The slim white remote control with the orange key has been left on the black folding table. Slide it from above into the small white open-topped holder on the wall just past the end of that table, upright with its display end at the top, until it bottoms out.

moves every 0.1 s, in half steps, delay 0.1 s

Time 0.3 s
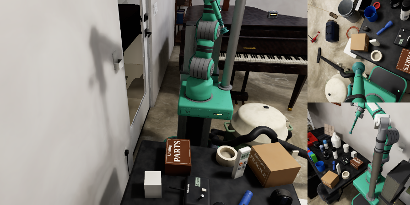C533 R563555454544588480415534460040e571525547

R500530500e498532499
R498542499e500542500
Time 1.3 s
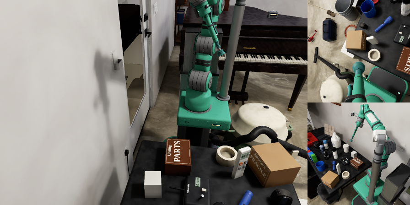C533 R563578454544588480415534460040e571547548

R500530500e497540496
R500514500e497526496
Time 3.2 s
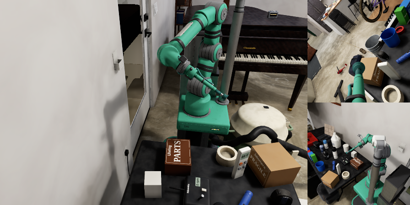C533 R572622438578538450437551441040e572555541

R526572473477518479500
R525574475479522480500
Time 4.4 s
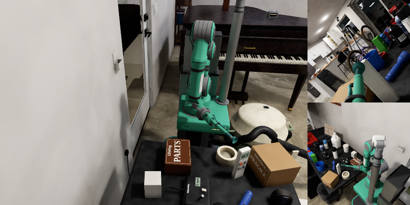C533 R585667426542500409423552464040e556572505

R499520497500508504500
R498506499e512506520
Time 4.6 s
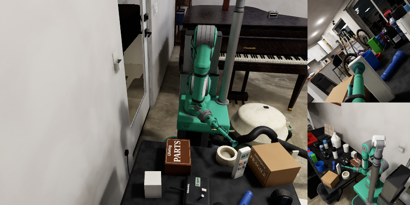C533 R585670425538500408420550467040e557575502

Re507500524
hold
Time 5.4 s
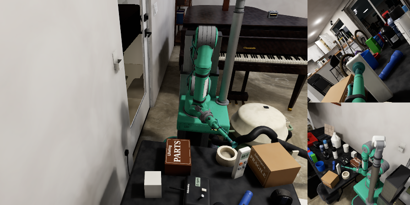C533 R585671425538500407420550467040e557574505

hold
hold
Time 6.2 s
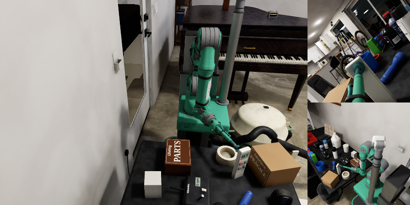C533 R588670418537500407420550468000e560575501

R506498485
R505498487
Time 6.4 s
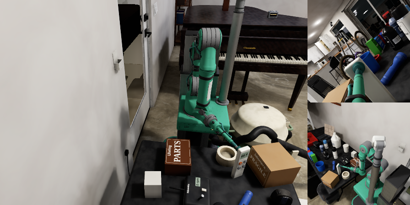C533 R588670417537500407420550468000e560575500

R503498490
hold
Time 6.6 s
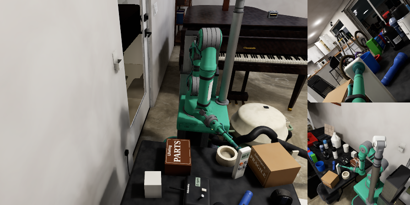C533 R589670416537500407420550468000e561575499

hold
R499496497
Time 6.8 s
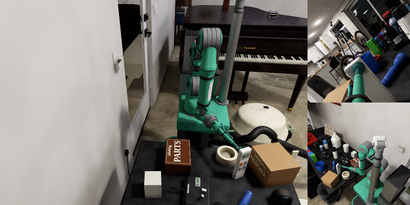C533 R589670416537500407420550468000e561575499

R499482497
R501462498
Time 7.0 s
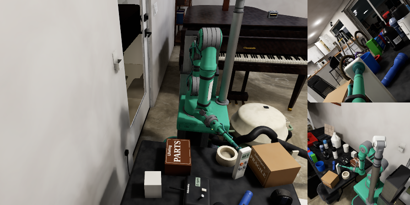C533 R589669416537500407420550468000e561574500

R501446498e503458563
R501440498e501464587
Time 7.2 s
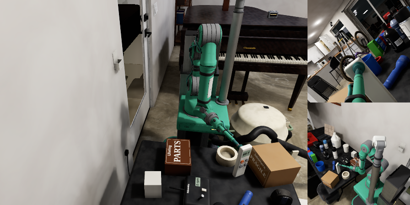C533 R589663416537500407420550468000e561569507

R501452498e500474580
R501468498e499486556
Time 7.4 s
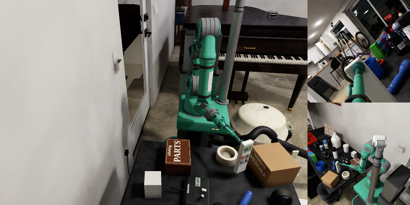C533 R589657416537500407420550468000e561566516

R499482497e500494530
Re499498511
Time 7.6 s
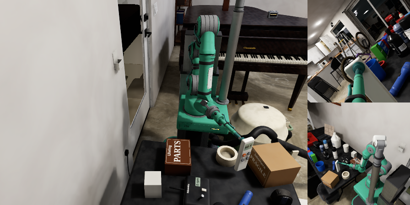C533 R588655416537500407420550468000e561565519

hold
hold
hold
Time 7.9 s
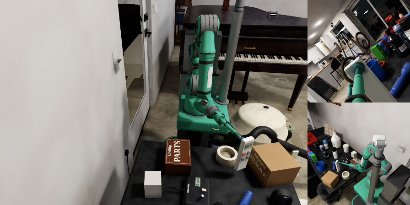C533 R588655416537500407420550468000e561565519

hold
R504500497
R505502496
hold
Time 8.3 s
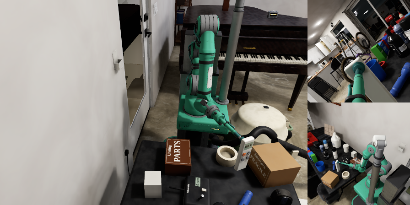C533 R589655416537500407420550468000e561565519

hold
hold
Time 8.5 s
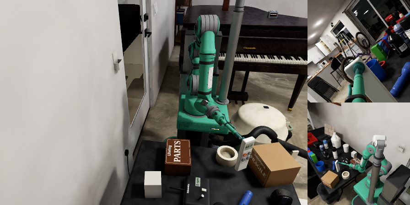C533 R589655416537500407420550468000e561565519

R501476498e500492538
R501450498501498498500
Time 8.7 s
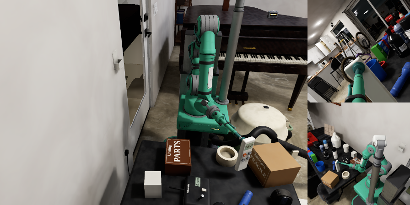C533 R589655416537500407420550468000e561565522

R494426494
R483412489500502500500e505482609
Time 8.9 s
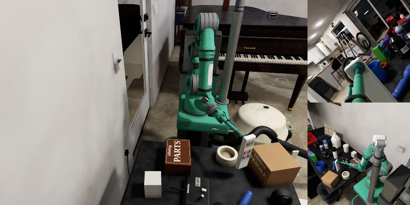C533 R589648416538500407420551467000e561561531

R463410480497506501500e511500615
R442416473498510499500
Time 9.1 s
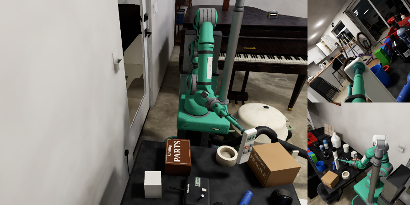C533 R586638414537499407420550468000e562561543

R424428473500514500500
R414438479500516500500
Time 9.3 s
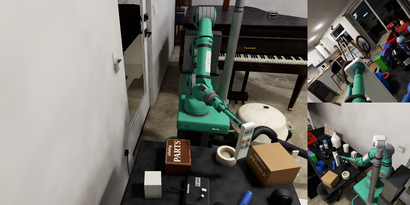C533 R579630411533499406419550471000e565560549

R406448486498518499500
R501500498500500500500
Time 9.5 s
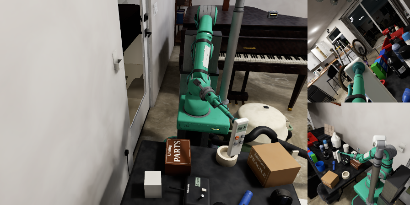C533 R569623410528499404417550475000e568560551

hold
R525512500
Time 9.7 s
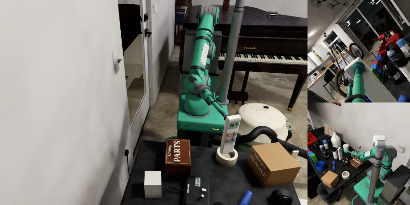C533 R571625410529500404417550475000e567560551

hold
hold
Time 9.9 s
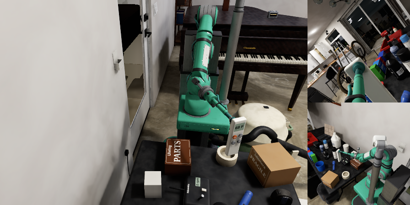C533 R572625410529499404417550474000e567560551

R500500496
R492500477e495502484
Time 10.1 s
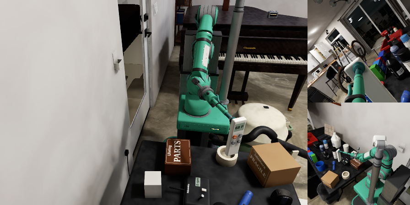C533 R571625410529499404417550474000e567560550

R480500457
R456498442
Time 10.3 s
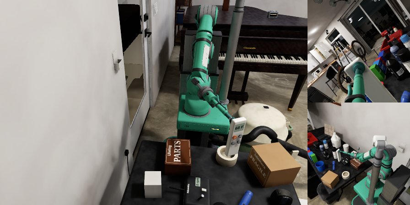C533 R570625407530499404417550474000e566560545

R432498441500504500500
R412498453498508499500
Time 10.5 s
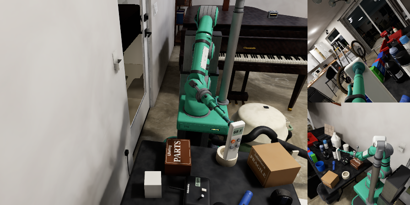C533 R564625401530499405417550474000e564559537

R401496474500510500500
R395494493500512500500
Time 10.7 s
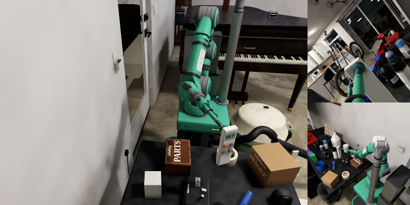C533 R554625396527499404417550476000e562559531

R394492507500514500500
R395490519500516500500
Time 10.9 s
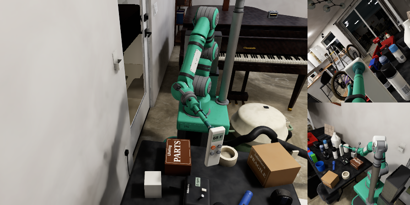C533 R542624396523499403416550479000e561558529

R397488527500516500500
R401486533500516500500
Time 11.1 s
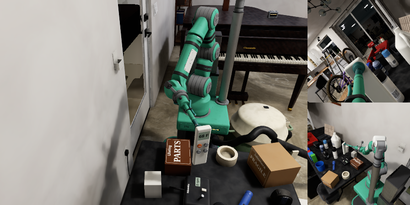C533 R531623399518499402415550484000e561558529

R402484538500516500500
R404484544500518500500
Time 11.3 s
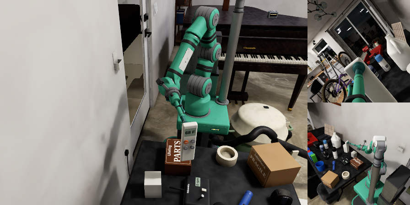C533 R520621403512499401414550489000e561558529

R405484547500518500500
R409482551500518500500
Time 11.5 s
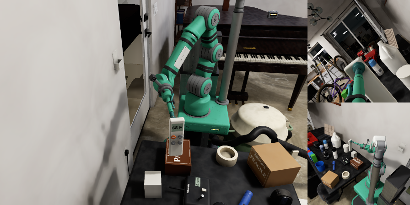C533 R509620409506499400414550494000e562558530

R410482554500518500500
R412480558500520500500
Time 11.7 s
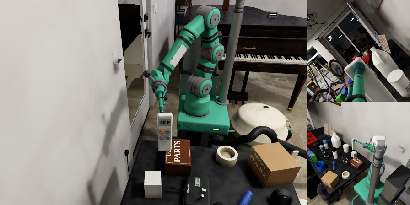C533 R499618415500499400413550500000e562558530

R415480561501520498500
R419478566501520498500
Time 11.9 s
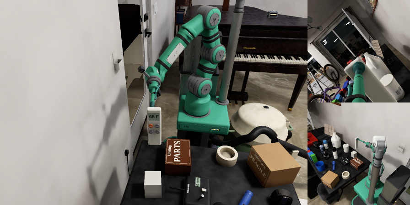C533 R489616421493499400414550506000e564557530

R421478567500520500500
R424478570500522500500
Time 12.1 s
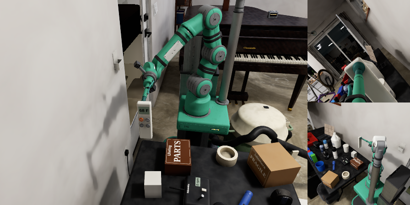C533 R481613429486500401415551512000e565557530

R426476574501522498500
R430474576501524498500
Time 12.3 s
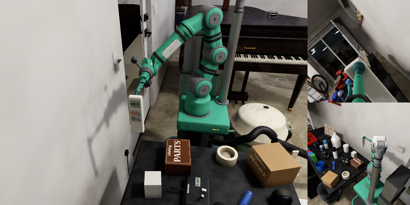C533 R472611437478500402416551519000e566557530

R433474578501524498500
R438472582501526498500
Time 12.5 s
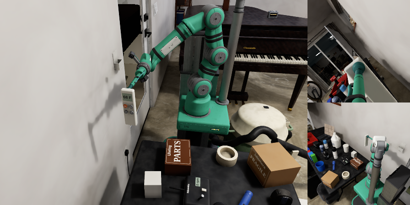C533 R465608446470501405418551526000e569557530

R443470585501528498500
R450468589501530498500
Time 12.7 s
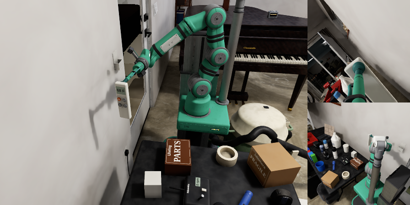C533 R458605455461501408421551534000e572556530

R458468591500534500500
R467466591502536501500
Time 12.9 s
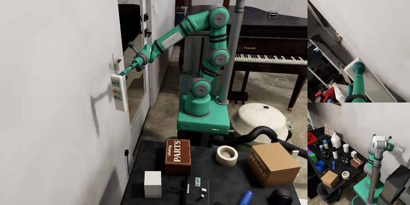C533 R453602466451502413426552543000e578557528

R473464592503538499500
R481464590501538498500
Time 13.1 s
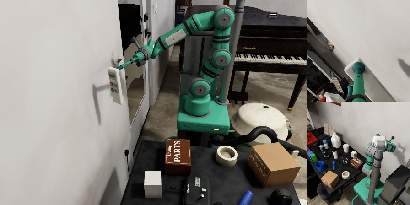C533 R450598476440502420432551553000e585558526

R490466587500540500500
R494468583501540503500
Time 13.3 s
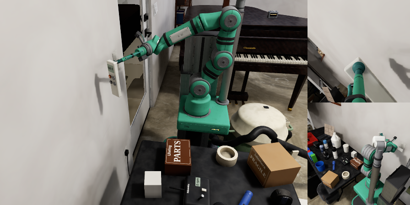C533 R449594486429502429440551562000e594560523

R500468581501540503500
R501468582500538500500
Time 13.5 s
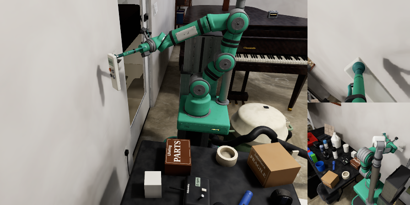C533 R449590495420501441449550570000e602563521

R504466582500538500500
R506468582499540502500
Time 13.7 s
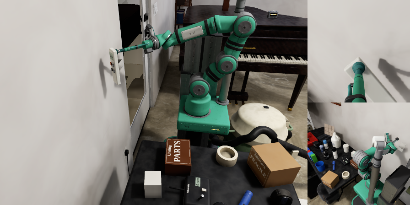C533 R449587504412501452459550576000e609566517

R507468585499540502500
R507468588499540502500
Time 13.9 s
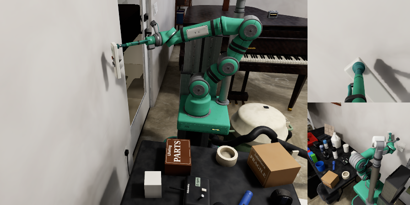C533 R450583514406500465470550582000e614570515

R505468589499538502500
R503468583500536500500
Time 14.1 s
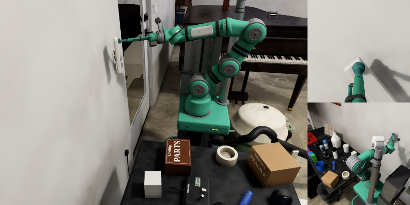C533 R451580523402499479482550585000e618573513

R501470575501532498500
R499478556498524499500
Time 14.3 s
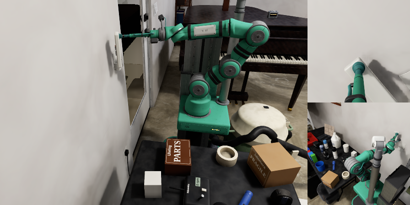C533 R452576532400500492492549587000e620574513

R498486538498516499500
R498492517500508500500
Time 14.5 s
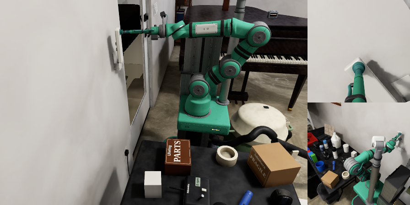C533 R452574538400500499499550586000e620574513

R498496504
hold
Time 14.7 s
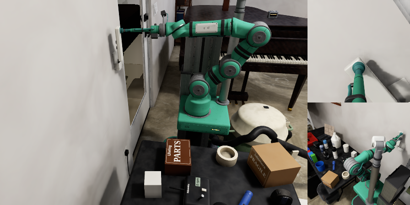C533 R452574540400500502501550587000e620574513

R496500498
hold
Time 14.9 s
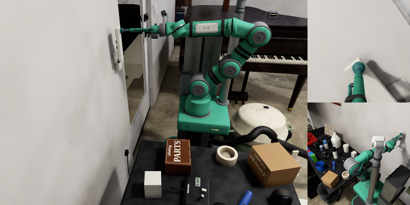C533 R452573540400500502501550587000e620574513

R495500502
R489500517501506503500
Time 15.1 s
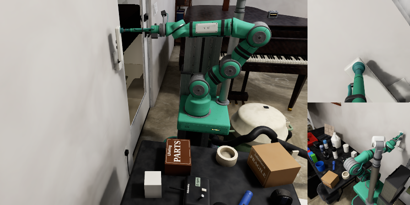C533 R452574540400500501501550587000e620574513

R482502534500512504500
R480506546500514504500
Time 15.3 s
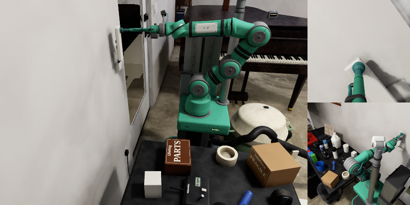C533 R451574542400499504503550587000e618573513

R481510549502514505500
R485514537502512505500
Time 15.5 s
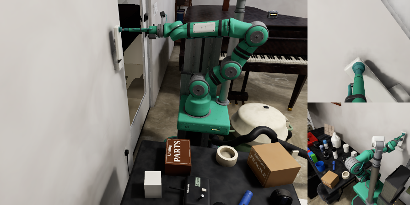C533 R449574548400497509506550587000e615573512

R490518522501508503500
R494518511
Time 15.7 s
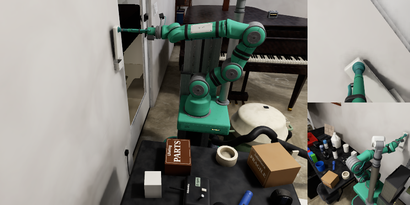C533 R448576551401495513509549586000e614575513

R495516504500502500500
R496516500
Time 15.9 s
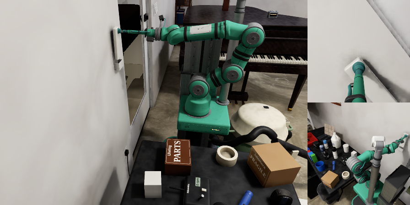C533 R447579552401495514510549586000e613575513

R496516498
R496516498
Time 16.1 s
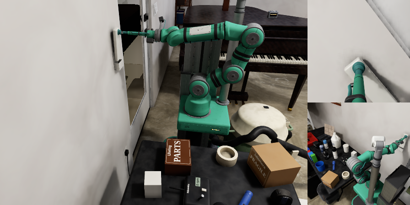C533 R447580552401495514510549586000e613576513

R498516499
R496518498
